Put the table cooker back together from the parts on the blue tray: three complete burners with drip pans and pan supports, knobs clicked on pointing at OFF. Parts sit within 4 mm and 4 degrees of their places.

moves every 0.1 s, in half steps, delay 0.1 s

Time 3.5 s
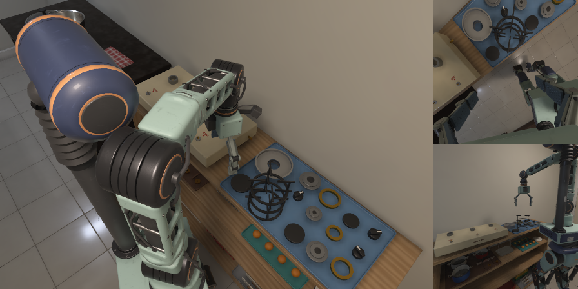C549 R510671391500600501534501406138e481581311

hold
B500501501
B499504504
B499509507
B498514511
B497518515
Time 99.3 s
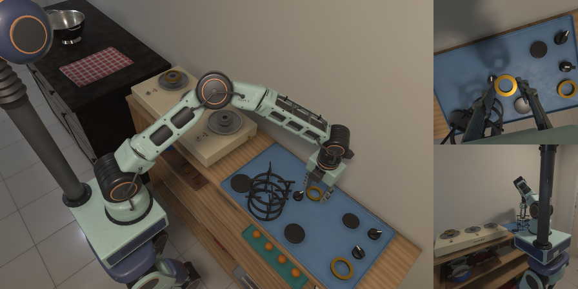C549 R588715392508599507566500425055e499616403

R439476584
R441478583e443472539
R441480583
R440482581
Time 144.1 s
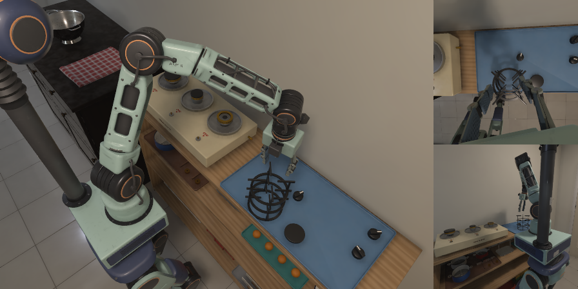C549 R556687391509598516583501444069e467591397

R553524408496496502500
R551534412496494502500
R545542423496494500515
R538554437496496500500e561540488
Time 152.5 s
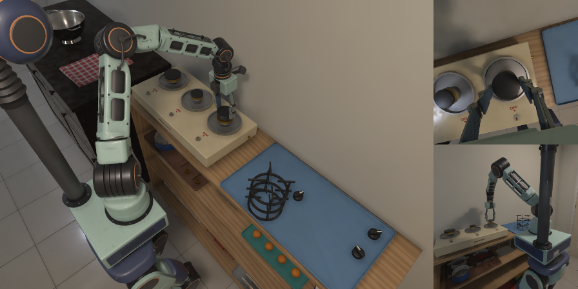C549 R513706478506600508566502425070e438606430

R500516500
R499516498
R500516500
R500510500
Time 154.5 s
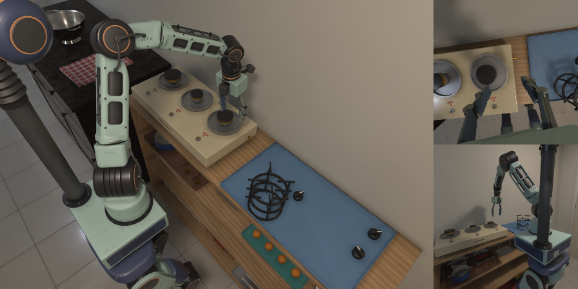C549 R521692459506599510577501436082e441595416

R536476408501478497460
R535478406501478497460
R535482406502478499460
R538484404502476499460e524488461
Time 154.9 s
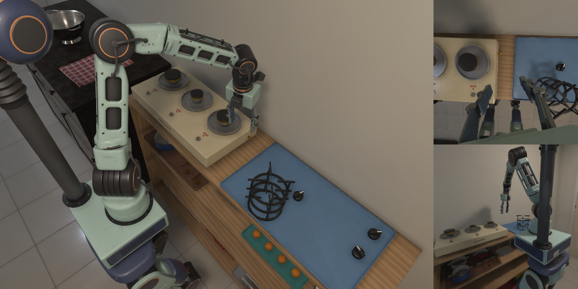C549 R529687438506599513587501450068e446588403

R538486404502476499463
R536488408502478499500
R537490405502478499500
R537494405501478497500
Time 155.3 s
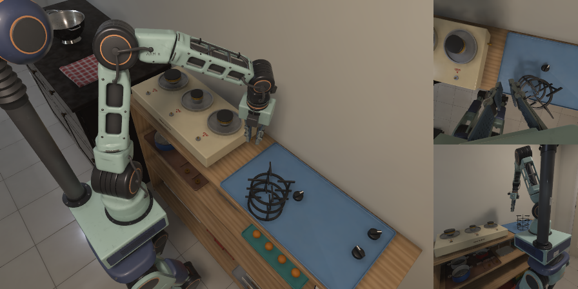C549 R539683414504598517595501469018e454586393

R537500407502478499500e539506494
R537506405502478499500e549512502
R535514410502480499500e551516501
R530522419502484499500e554518498
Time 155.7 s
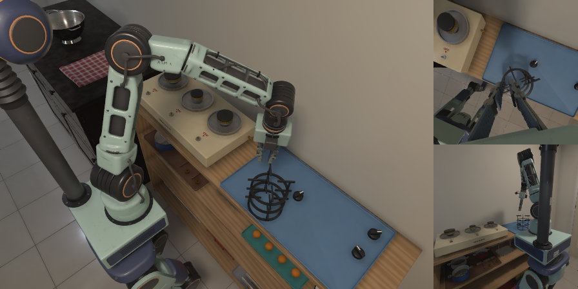C549 R547684393502598519599501485018e464588392

R523528437502488499500e548516499
R515528460502490499500e533512501
R506522480
R503514492499498498500
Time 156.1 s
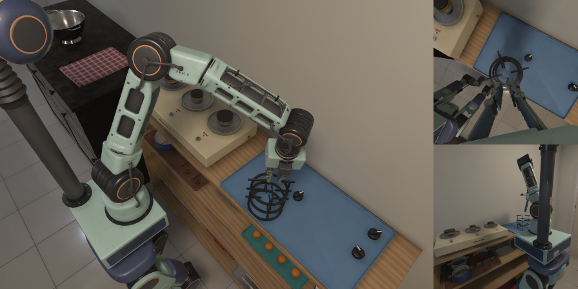C549 R551689382501598522600501494018e473591392

R501508497
hold
hold
hold
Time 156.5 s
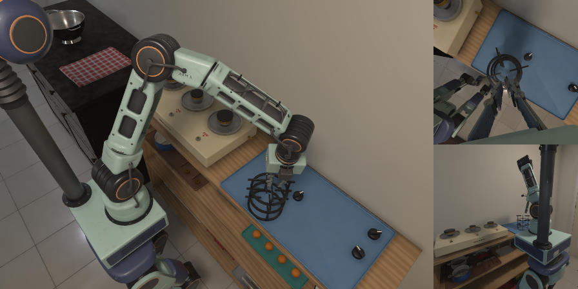C549 R552691381501598521600500494018e473592392

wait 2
R498518501
R496536502
R498538501
R497528499
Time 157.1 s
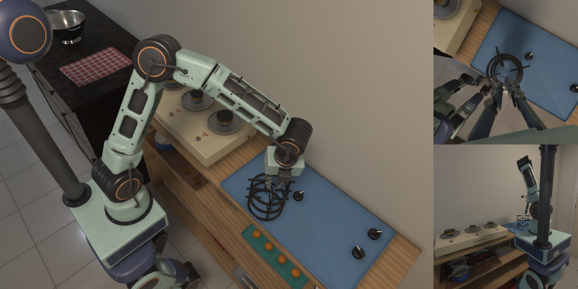C549 R551696381501598521600500494018e475593393

R500520500
R500514500
R500508500
hold
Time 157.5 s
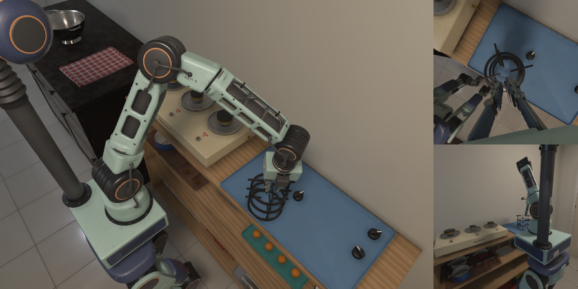C549 R551700381501598521600500495018e476593393

hold
R500500500498500501482
hold
hold
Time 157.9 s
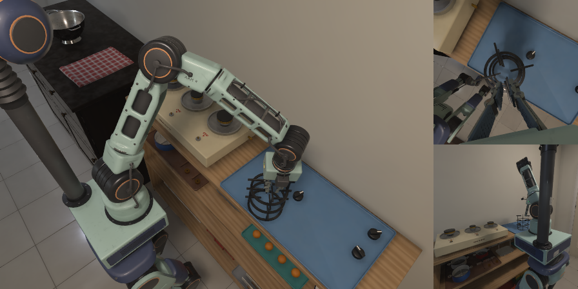C549 R551700381501598521600500494012e476593394

hold
hold
hold
hold
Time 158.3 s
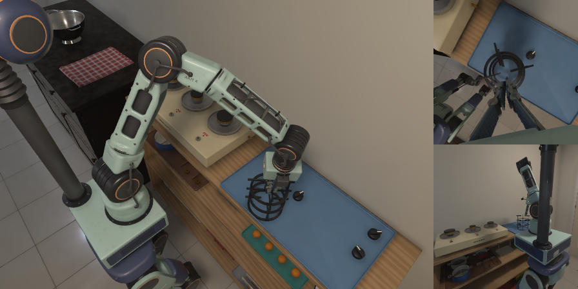C549 R551700381501598521600500494004e476594394

hold
R500484500
R499468503
R491452515
R482444528e458480494
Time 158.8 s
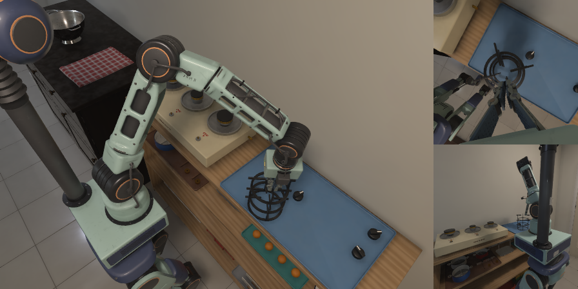C549 R551697381501598520600500494004e474593393

R470442546e444476492
R459446566e433474482
R451454577e431474474
R446462581
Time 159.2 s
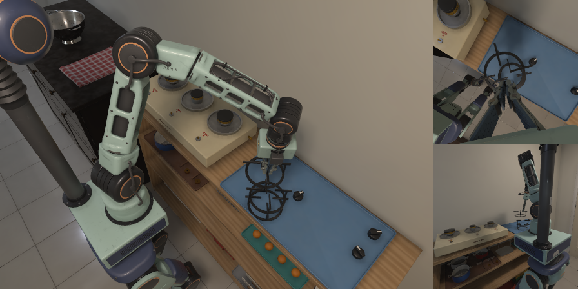C549 R545685391501598520600500494004e462587390

R443470584
R444474586
R446478585
R442480587
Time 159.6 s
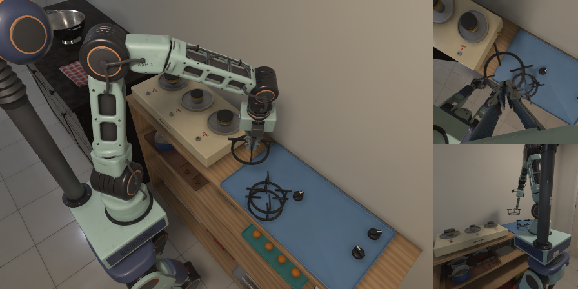C549 R531677412501598520600500494004e448582379

R440484586
R440488588
R441494589
R443500589
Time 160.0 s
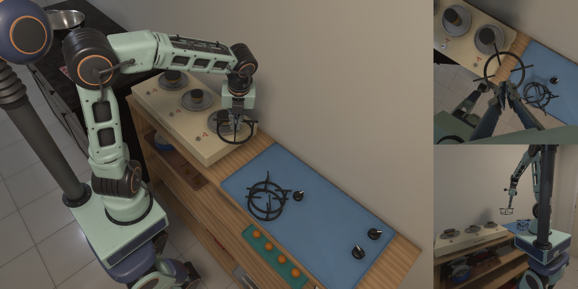C549 R519674428501598520600500494004e445581374

R443506589
R443510589
R443512589
R445512588
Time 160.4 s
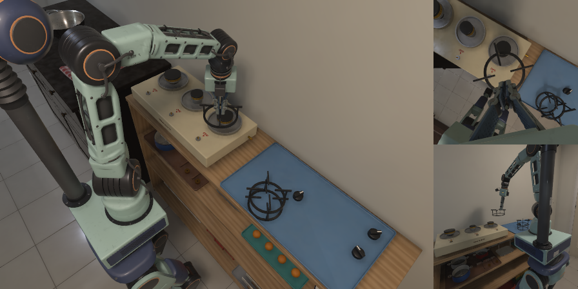C549 R506675448500598520600501494004e443581378

R447512587501500502500e484508553
R446514590
R446514590
R448512589
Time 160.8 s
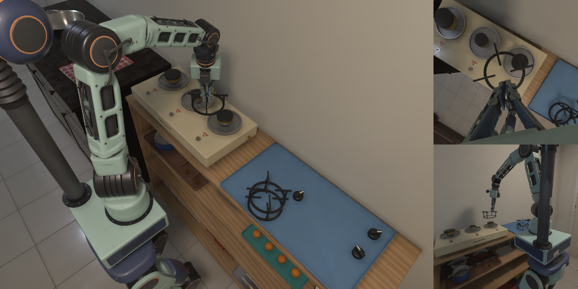C549 R492679470499598519600502494004e440584393

R448512589
R448514589
R446514590
R446514590e476532563
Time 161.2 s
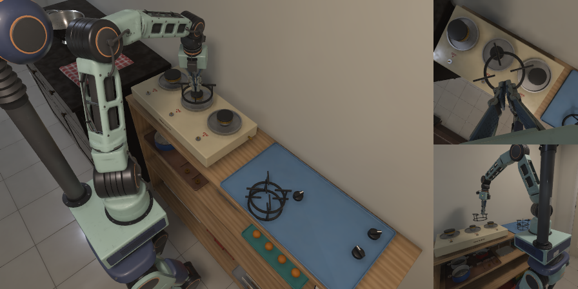C549 R481682489499598519600502494004e436589406

R448514589
R446514590502502499500
R448514589
R448514591
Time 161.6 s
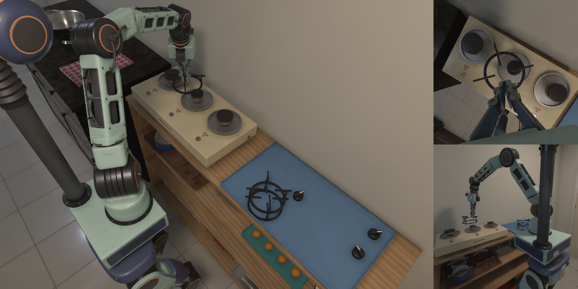C549 R468685509499598519600502493004e431598421

R448516589
R448516589503500501500
R451514583
R456512574e493560553
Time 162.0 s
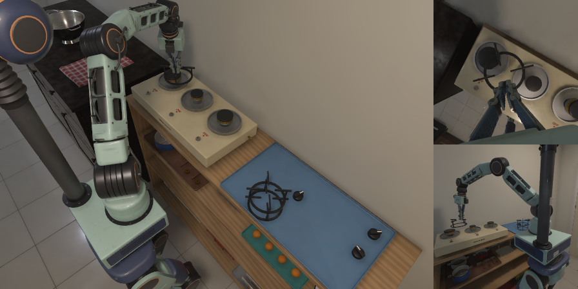C549 R458689526499598519600502493004e429608431

R468510556
R477508537
R489504520
R494502511
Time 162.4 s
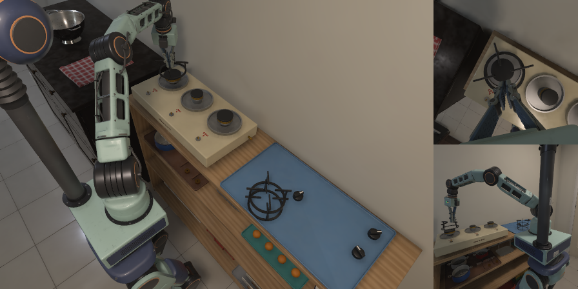C549 R450691539499598519600502493004e429620441

hold
hold
hold
hold
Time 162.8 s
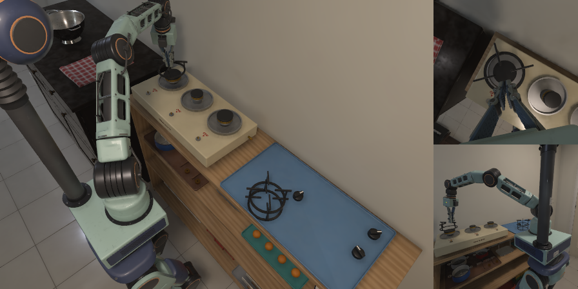C549 R450692540499598519600502493004e429620442

hold
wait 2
R499518498502500499500
R498536496
R497542499502500499500
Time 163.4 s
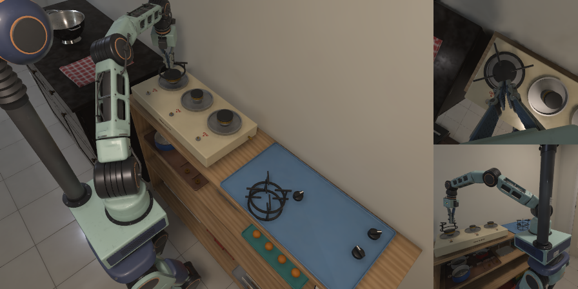C549 R450694540499598520600502493004e429620441

R500540500
R500540500
R499538498
R499528498
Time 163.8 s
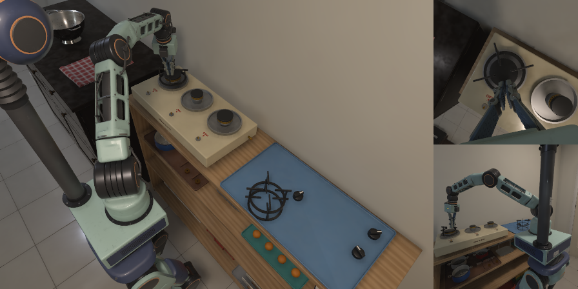C549 R449705540499598520600502493004e427621442

R499518498
R500510500
hold
hold
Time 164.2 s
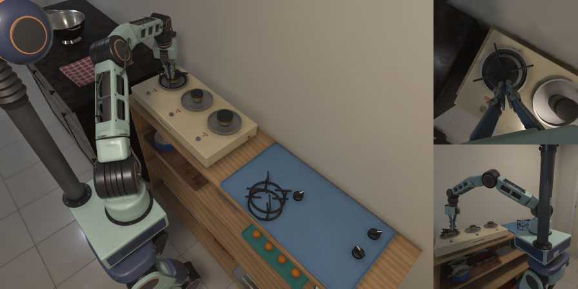C549 R449707540499598520600502493004e427622443

R500502500500500500510
R500502500500500500509
hold
hold
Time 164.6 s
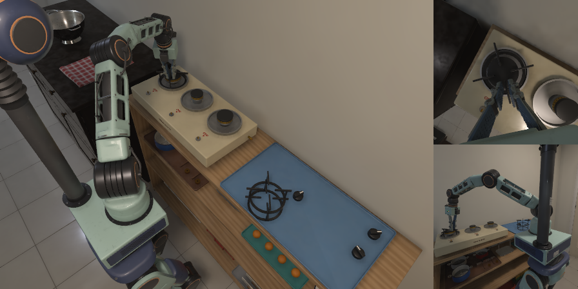C549 R449708540499598520600502493015e427622443

R500488500
R500468500
R506452493
R513448479
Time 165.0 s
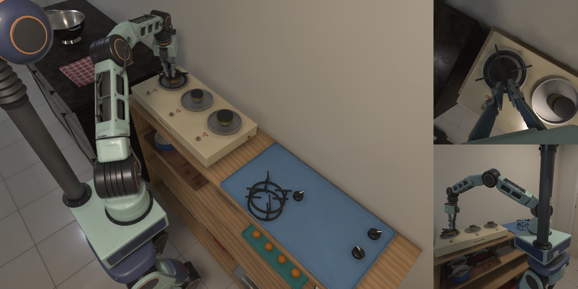C549 R450702539499598521600502493015e428620441

R523452459497500499500e498460470
R537456440e497450460
R547462424497500499500
R554472415496500502500
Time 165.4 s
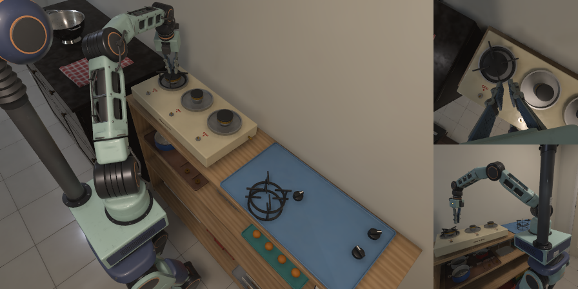C549 R457692527500598520600501493015e428608432

R553482413496500502500
R553488413496500500500
R555490408493500499500
R556492409e512466453
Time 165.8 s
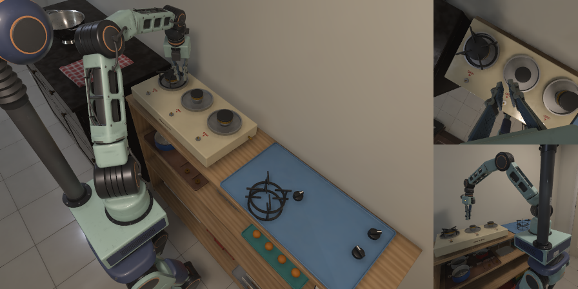C549 R469689508500598517600502493015e432597419

R556496409496500500500
R553498408494500501500
R555500408494500501500
R555502412
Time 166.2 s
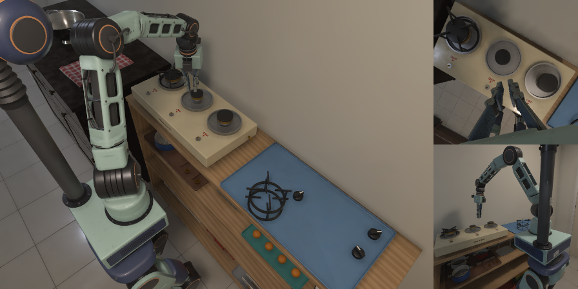C549 R480688490500599515600501493015e435592411

R556502409496500500500
R556502409494500501500
R557502411494500501500e512486468
R555502412496500500500
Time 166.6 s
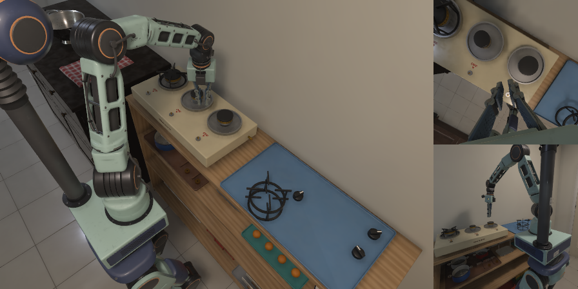C549 R494689468499599512600502494015e440587399

R555504412496500500500
R557504411495500498500
R557504411493500499500
R554504410
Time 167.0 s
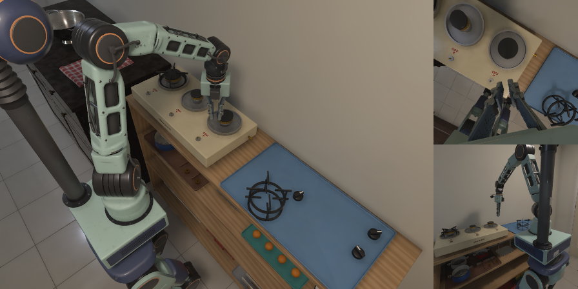C549 R505690451500600510600501494015e443585394

R557504411496500500500
R557506411496498500500
R558506413496500500500e516504506
R557508411496500500500
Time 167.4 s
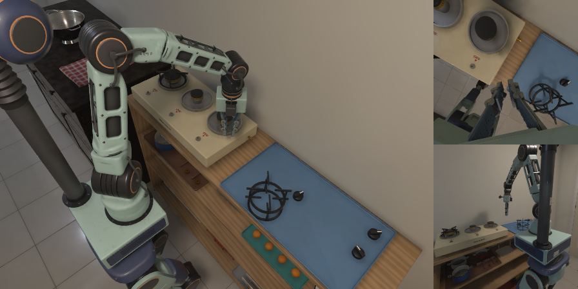C549 R518691431500600507600501494015e447584390

R558508413496500500500
R559508411496500500500
R558510413496500500503
R558512413496500500500
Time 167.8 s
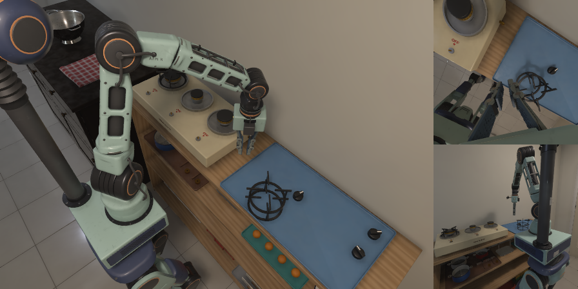C549 R531693412499600505600501494015e453585392

R558516413495500498500
R557520416495500498500e548520520
R552526420e555524520
R547532429497500499500e553524511
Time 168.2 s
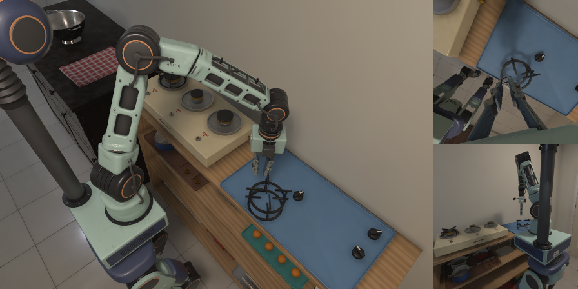C549 R544697393499600502600501494018e463589396

R536532443497500499500
R522530466
R512522484
R505514491
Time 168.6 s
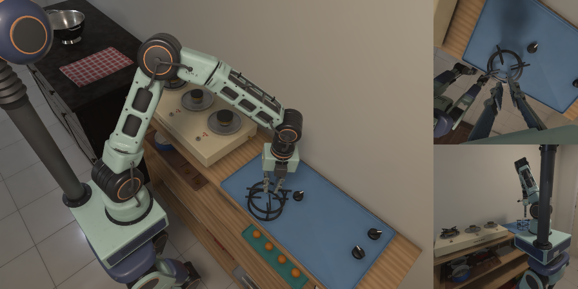C549 R551704383499600501600501494018e474594397

R501508497
hold
hold
hold
R500500500
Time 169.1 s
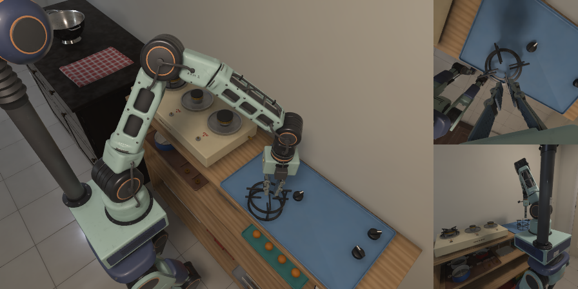C549 R551705382500600501600500494018e475595397

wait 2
R500518500
R498536501
R500538500
R500530500
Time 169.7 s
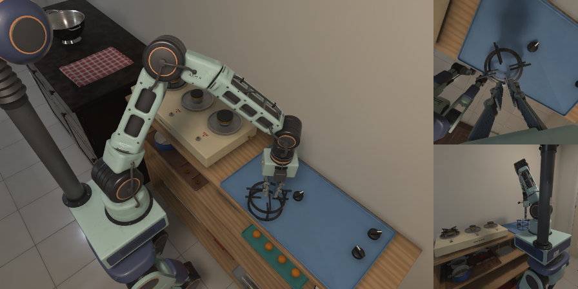C549 R551710382500600501600500494018e478596399

R500520500
R500514500
hold
hold
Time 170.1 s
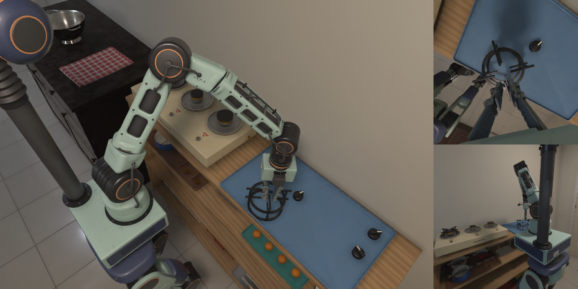C549 R551714382500600501600500494018e479598399

R500500500500500500482
hold
hold
hold
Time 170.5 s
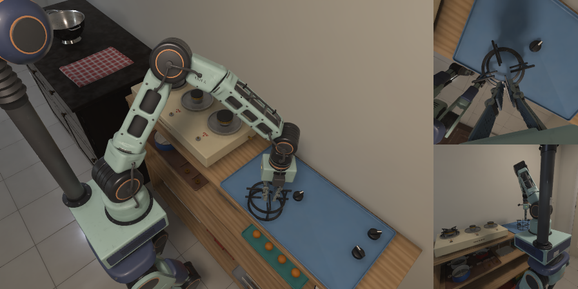C549 R551714382500600501600500494005e479598399

hold
hold
hold
hold
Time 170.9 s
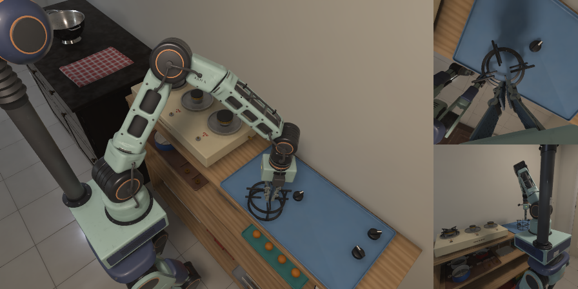C549 R551714382500600501600500494004e479598399

R500484500
R499468503
R492454512e470484500
R484446527
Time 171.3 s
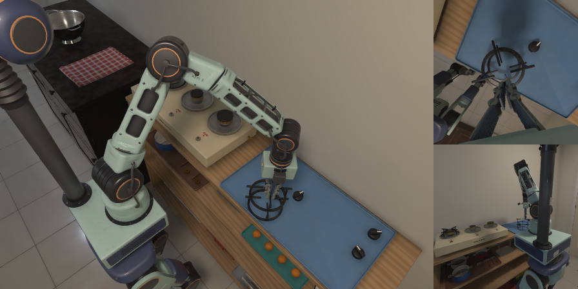C549 R551708383500600501600500494004e476595399

R472444550
R462446567
R454456579
R450464585
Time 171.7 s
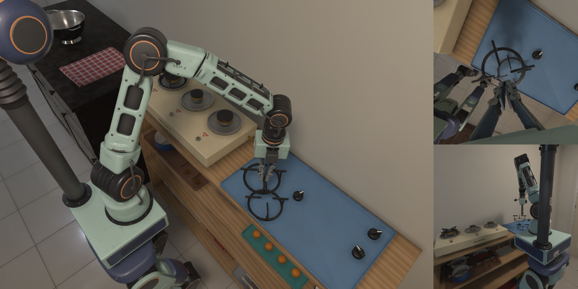C549 R543697397500600500600500494004e463590397

R449470586
R449474586e456488500
R449476588
R448476591
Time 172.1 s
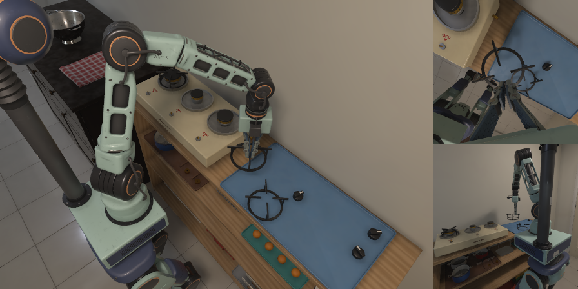C549 R532692413500600500600500494004e455587396

R449478588
R450484590
R449492593
R451498592
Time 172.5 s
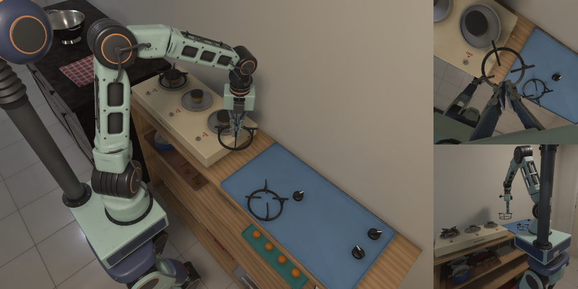C549 R519688436499600500600501494004e448586397

R453502591500500500500e481512537
R451504592
R450504594
R452504594
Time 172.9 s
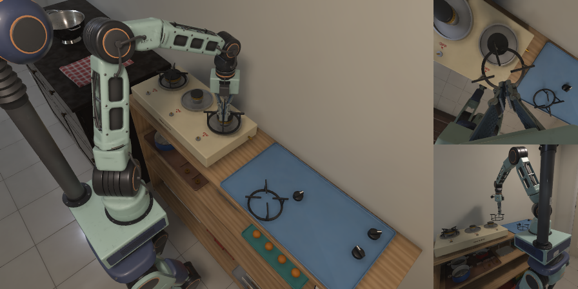C549 R510688453499600499600501494004e444588403

R451504592503502501500
R449504593e484524547
R450504594e481528550
R453506591e484530549
